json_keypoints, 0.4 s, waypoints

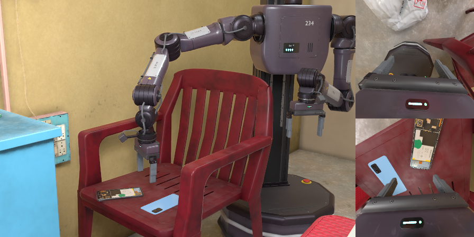R 303 -627 502, -5 -1 -100, -95 -32 5, 98. L 305 -38 625, 0 0 -100, 0 -100 0, 110. Camera 1723 -757 1056, -96 16 -24, 17 99 0
{"right": {"points": [309.0, -624.8, 622.3, 358.6, -607.7, 499.3, 247.0, -645.3, 505.6]}, "left": {"points": [304.9, -38.5, 744.6, 304.6, -103.3, 624.5, 304.7, 26.7, 624.7]}}

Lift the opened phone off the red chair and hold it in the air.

{"right": {"points": [286.9, -687.8, 578.9, 345.6, -688.3, 458.8, 228.1, -699.1, 459.3]}, "left": {"points": [304.9, -38.5, 744.0, 304.7, -103.4, 623.9, 304.9, 26.6, 624.1]}}
